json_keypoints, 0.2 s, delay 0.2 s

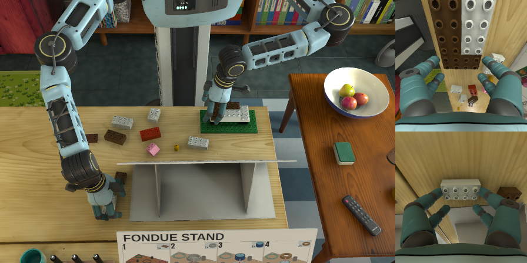R 583 -342 25, 6 20 -98, -96 28 0, 59, tips 18 -38 131, 19 37 131, -19 31 131, -19 -30 130. L 343 0 73, -5 -21 -98, 98 -21 0, 74, tips 18 45 131, 19 -46 131, -19 -42 131, -19 42 131. Base. Camera 1024 -238 1001, -54 16 -83, 23 97 4
{"right": {"points": [576.4, -366.2, 142.7, 621.5, -353.1, 25.4, 545.4, -330.6, 25.5], "thumb": [18.2, -38.3, 131.1], "index": [18.6, 37.3, 131.2], "middle": [-18.6, 30.9, 130.8], "ring": [-18.6, -29.9, 130.4]}, "left": {"points": [348.5, 24.8, 190.7, 389.2, -9.7, 73.3, 296.8, 9.7, 73.6], "thumb": [18.4, 45.0, 131.0], "index": [18.6, -45.6, 131.3], "middle": [-18.6, -41.7, 131.3], "ring": [-18.6, 41.8, 130.8]}, "base": [0.0, 0.0, 0.000]}

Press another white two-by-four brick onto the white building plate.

{"right": {"points": [566.2, -367.8, 181.7, 603.9, -352.5, 64.4, 542.5, -334.4, 64.4], "thumb": [18.2, -28.7, 130.1], "index": [18.6, 24.2, 129.3], "middle": [-18.6, 24.7, 130.2], "ring": [-18.6, -24.0, 129.7]}, "left": {"points": [362.4, 38.8, 220.4, 402.0, 4.5, 103.0, 311.8, 23.4, 103.3], "thumb": [18.4, 44.0, 131.0], "index": [18.6, -44.2, 131.3], "middle": [-18.6, -43.4, 131.2], "ring": [-18.6, 43.2, 130.6]}}
